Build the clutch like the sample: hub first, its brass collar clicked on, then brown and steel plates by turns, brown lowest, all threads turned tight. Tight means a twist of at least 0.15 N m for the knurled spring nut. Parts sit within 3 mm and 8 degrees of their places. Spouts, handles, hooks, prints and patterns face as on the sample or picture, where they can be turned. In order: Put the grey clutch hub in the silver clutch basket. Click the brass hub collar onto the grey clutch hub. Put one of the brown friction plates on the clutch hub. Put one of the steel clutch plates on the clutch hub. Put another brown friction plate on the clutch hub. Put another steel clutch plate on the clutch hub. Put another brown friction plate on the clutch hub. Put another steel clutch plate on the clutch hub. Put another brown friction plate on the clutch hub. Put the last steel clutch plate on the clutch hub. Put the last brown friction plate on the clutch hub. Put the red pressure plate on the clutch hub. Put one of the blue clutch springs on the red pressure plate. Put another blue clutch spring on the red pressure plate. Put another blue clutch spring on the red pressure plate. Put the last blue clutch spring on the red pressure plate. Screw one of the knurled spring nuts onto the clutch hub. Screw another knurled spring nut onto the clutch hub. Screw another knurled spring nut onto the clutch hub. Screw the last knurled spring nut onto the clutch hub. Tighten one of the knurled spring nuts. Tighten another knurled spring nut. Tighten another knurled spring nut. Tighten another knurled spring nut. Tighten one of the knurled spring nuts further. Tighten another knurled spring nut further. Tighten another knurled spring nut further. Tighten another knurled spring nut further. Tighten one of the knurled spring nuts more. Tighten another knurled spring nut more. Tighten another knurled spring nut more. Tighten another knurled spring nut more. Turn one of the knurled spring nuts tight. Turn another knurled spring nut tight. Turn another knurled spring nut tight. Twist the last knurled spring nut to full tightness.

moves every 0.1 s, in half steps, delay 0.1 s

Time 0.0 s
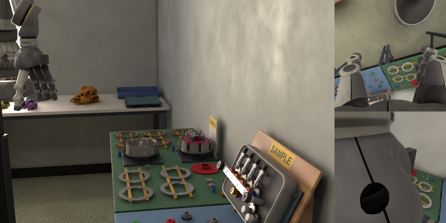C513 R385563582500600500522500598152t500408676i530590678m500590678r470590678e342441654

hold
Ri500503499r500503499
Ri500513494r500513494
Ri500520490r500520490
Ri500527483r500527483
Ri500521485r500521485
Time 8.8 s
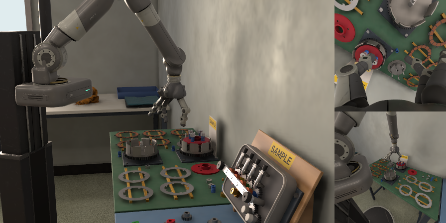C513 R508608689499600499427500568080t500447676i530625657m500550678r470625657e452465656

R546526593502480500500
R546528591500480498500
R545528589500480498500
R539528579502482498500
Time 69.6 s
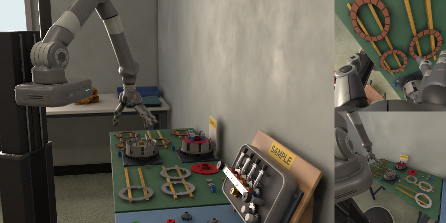C513 R453625735501600500595499468149t500413676i530625657m500585678r470624657e419466709

R487514537500480500500
R489512537500482500500
R489510537502482500500
R487512537502480500500
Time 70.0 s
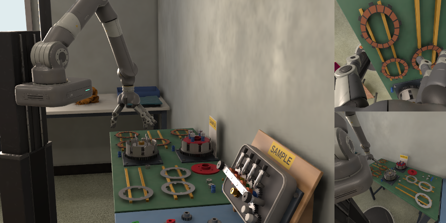C513 R450628744501600499599499483149t500413676i530625657m500585678r470624657e418470714

R487514537500480500500
R489514539500480500500
R489514537500480500500
R489514535500480500500
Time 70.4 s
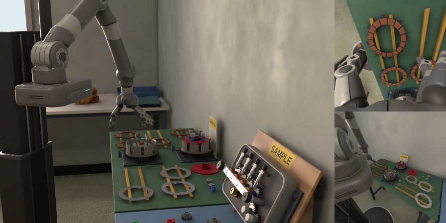C513 R447631752501600500600499498149t500413676i530625657m500585678r470624657e417474718

R490516529502482500500
R492516523502486500500
R495516516500488500500
R497514514500490500500
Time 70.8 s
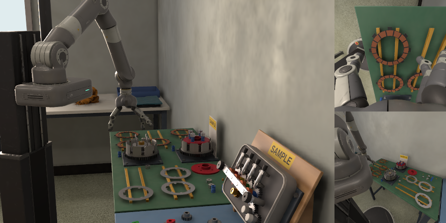C513 R445635759500600500599500512149t500413676i530625657m500585678r470624657e417478721

R497508506
R498502500
hold
hold
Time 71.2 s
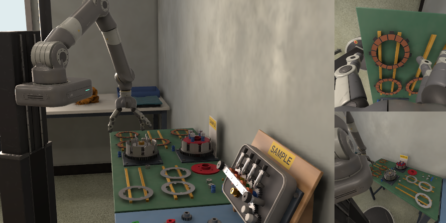C513 R445637761500600500599500517149t500413676i530625657m500585678r470624657e417480723

hold
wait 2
R500508500
R502518500
R502522498
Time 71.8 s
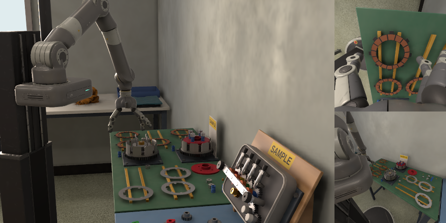C513 R445637761500600500599500516149t500413676i530625657m500585678r470624657e417481723

R500524498
R500522498
R500518500
R500510500
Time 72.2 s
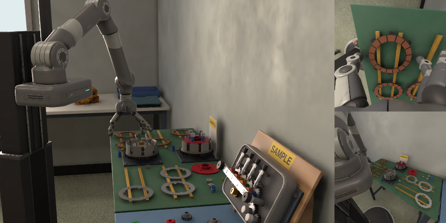C513 R445642761500600500599500516149t500413676i530625657m500585678r470624657e419485725

hold
hold
hold
Rt500505500m500495500
Rt500513500m500488500
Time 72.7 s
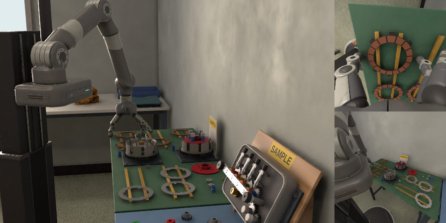C513 R445644761500600500599500516149t500413676i530625657m500585678r470624657e419486725

Rm500488500
Rt500506500m500495500
Rt500499501
R504500500t500502502i500498502m500493502r500497503
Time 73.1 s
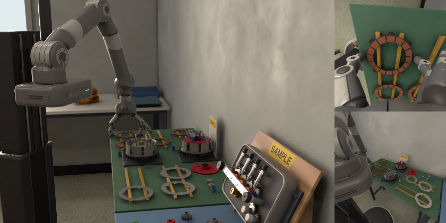C513 R444644761501600500599500516135t500418675i530625657m500577677r470624657e419485725

Rt500505503i500493506m500490503r500493506
Rt500507502i500492507m500491502r500493506
Rt500508501i500492506m500490501r500492506
Rt500508501i500492506r500492506
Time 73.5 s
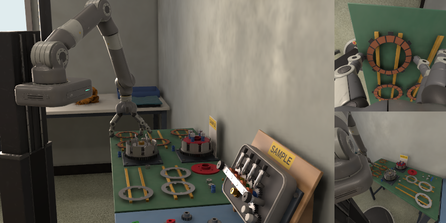C513 R445643761501600500599499516134t500418676i530619662m500575678r470619661e419485725

Ri500492506m500489501r500492506
Ri500492505r500492505
R500494500t500506502i500493505r500492505
R500486500r500492505
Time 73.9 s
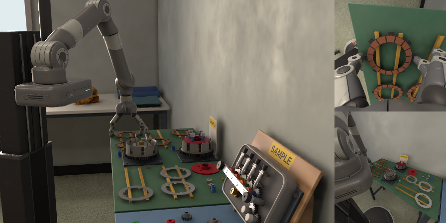C513 R445643761500600500599500516133t500419676i530610669m500575678r470610668e419485725

R500480498t500507502i500496502r500492505
R500476496i500501499m500490502r500492504
R503464488i500502499r500495502
R506456475i500498501r500497501
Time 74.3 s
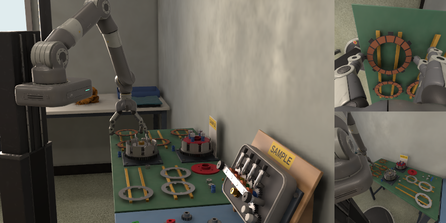C513 R445640760500600500599500516133t500418676i530604672m500575678r470600674e418482724

R514456449i500497501m500489502r500497501
R522460424500500500500i500499500
R527464409i500497501
R528466403i500495503
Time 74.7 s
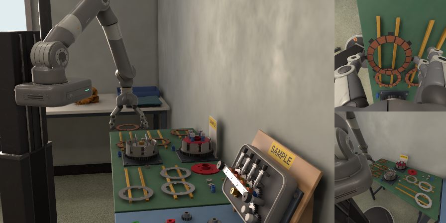C513 R448630750501600500599499516133t500418676i530603672m500575678r470595676e420472715

R528466403
R528468401i500496502
R528468401
R526468402
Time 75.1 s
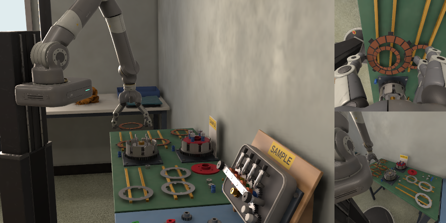C513 R454623728501600501599499516133t500418676i530599675m500575678r470595676e425463701

R526468402i500499500
R528468403
R528468403i500498501
R528468401498502500500
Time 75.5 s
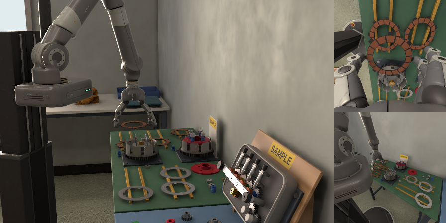C513 R460616706501600501599499517133t500418676i530596676m500575678r470595676e429455685

R528468401
R526470405
R523486416
R520504430
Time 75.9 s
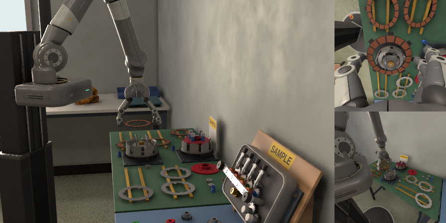C513 R466609685501600501599499516133t500418676i530595677m500575678r470595676e428449669

R516524449
R511538465
R506546479
R503548488
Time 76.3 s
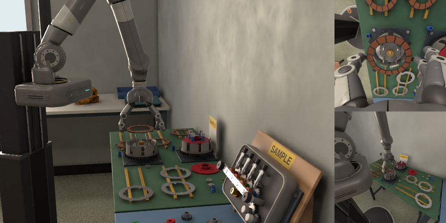C513 R470613672500600500599500516133t500418676i530595677m500575678r470595676e435452663

R501540494
R502526496
R500512496
hold
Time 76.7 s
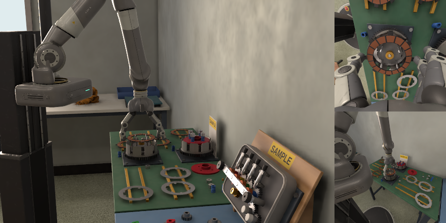C513 R471622671500600500599500516133t500418676i530595677m500575678r470595676e443458664

hold
hold
hold
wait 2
R502506500
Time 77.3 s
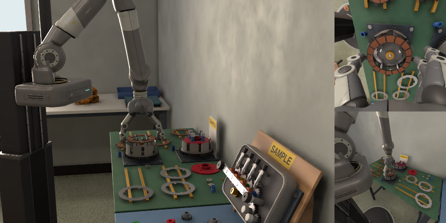C513 R470622670501600500599499516133t500418676i530595677m500575678r470595676e443458664

R502514502
R502520502
R500522500
R500524500
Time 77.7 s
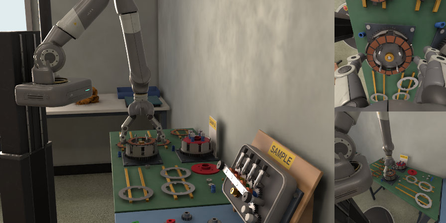C513 R471626671500600500599500516133t500418676i530595677m500575678r470595676e446460665

R500524500
R500520500
R500518498
R500514498
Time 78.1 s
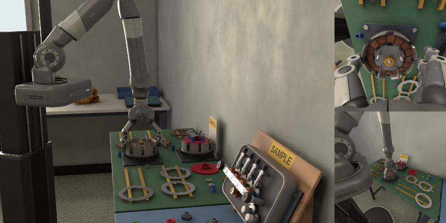C513 R471631671500600500599500516133t500418676i530595677m500575678r470595676e450464666

R498510500
R500506500
hold
hold
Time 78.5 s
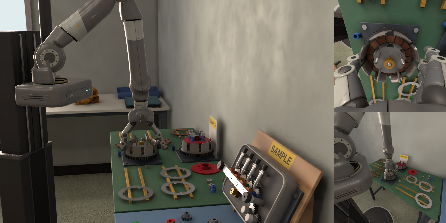C513 R471633670501600500599499516133t500418676i530595677m500575678r470595676e452466666

hold
Rt500503501m500494501
Rt500501500m500500501
Rt500499500m500502500
Rt500497500m500502500
Rt500495501m500503500
Rt500494501i500508496m500508500r500508496
Rt500497500i500517491r500516491
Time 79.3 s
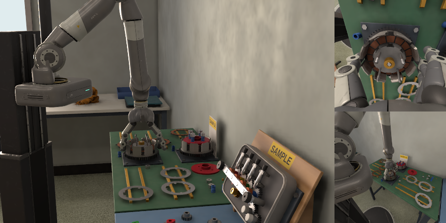C513 R471633670501600500599499516140t500415676i530595677m500578678r470595676e452466666

Rt500501499i500522486r500517490
Ri500518487r500516490
Rr500512492
Rt500499500i500508493r500510493
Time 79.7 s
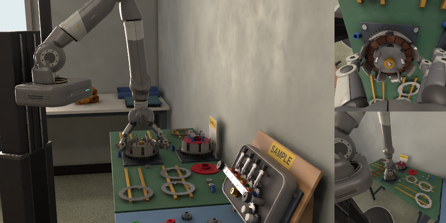C513 R471633670501600500599499516149t500414676i530616664m500586678r470613666e452466666

Ri500505496r500507494
hold
R500494500
R498484500500500498500r500503497
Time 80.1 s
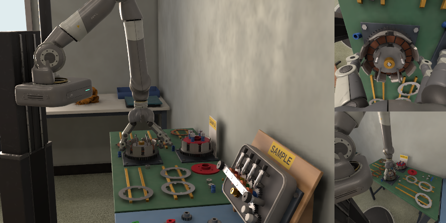C513 R471633670501600500599499516150t500412676i530624657m500586678r470622659e452466666

R498472500502500496500r500503497
R498458500502500496500
R502450498r500503497
R501452494500496498500r500503497
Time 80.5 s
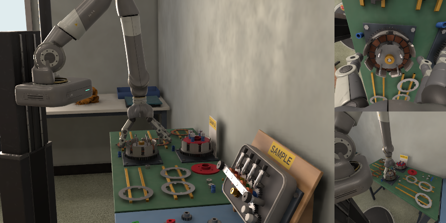C513 R471627670503600501599497516149t500413676i530624657m500586678r470619662e447461665

R505458486500488500500t500508500m500491500r500506495
R510466475500482500500t500512500m500488500
R515480465500480500500m500488500
R517496460500478502500t500508500m500488500r500503497
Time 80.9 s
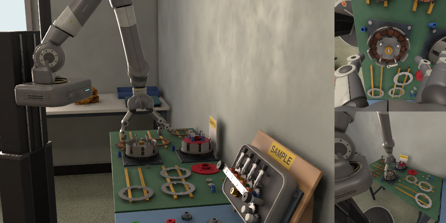C513 R472617667504600501597496524134t500420676i530624657m500577678r470622660e439454659

R519506458500480502500t500505500m500488500
R519510458500480500500t500505499m500488500
R518508456500480500500t500507499m500488500
R516508456500480500500t500508499m500488500
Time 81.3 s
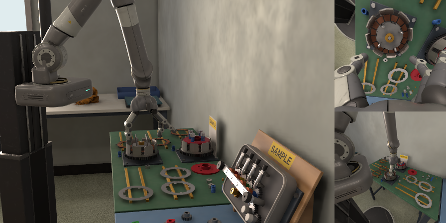C513 R476618658503600502592497539112t500427676i530624657m500563678r470622660e441455650

R518508456498480498500t500509500m500488500
R519508458500480498500t500509500m500488495
R517508458500480500500t500510500m500488490
R516508454500480500500t500510500m500487483
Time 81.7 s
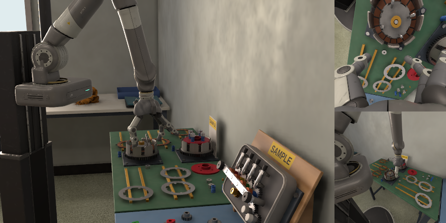C513 R480619649503600502584496554088t500437676i530624657m500547677r470621660e444457642

R518506456500480500500t500510500m500488487
R519506458500480500500t500509499m500489492
R517508458500480500500t500512492m500490498
R518508456498482500500t500512488m500495500
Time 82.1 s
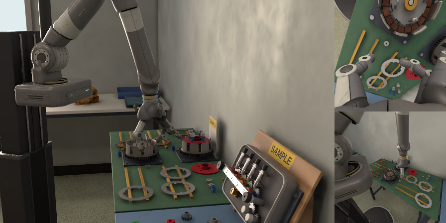C513 R483621640503600503576496565063t500446676i530624657m500533661r470621660e445460632

R516508456498480500500t500513484m500496500
R519508458500480498500t500512488
R518508456500480498500t500509494
R516508456500480500500t500506498
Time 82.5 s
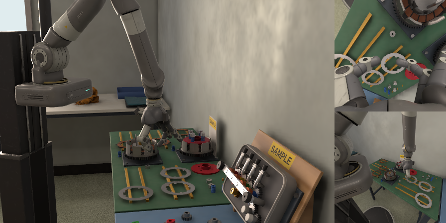C513 R488623630502600503563496577037t500465660i530624657m500525660r470621660e446463624

R519506458500480500500t500505500
R516508456500480500500t500505501
R518508456500480500500r500504496
R516508456500482500500t500502500
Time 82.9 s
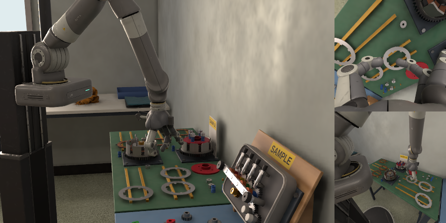C513 R491624621502600503552496585030t500471657i530624657m500524660r470621660e446467615

R519506458500480500500r500505496
R519506458500480500500r500503497
R516508456500480498500
R518508456500480498500
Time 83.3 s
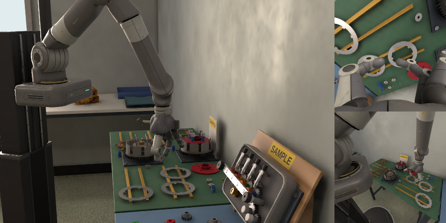C513 R496626610501600504536496593027t500474658i530624657m500524660r470624658e446471607

R516508456498480500500
R519508458498480500500
R519508458500480500500
R518508456500480500500
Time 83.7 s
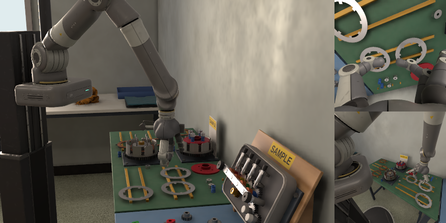C513 R500628601500600503521497598027t500474658i530624657m500524660r470624657e445476600

R516508456500482498500
R519508458500480498500
R516506456500480500500
R516508456500480500500
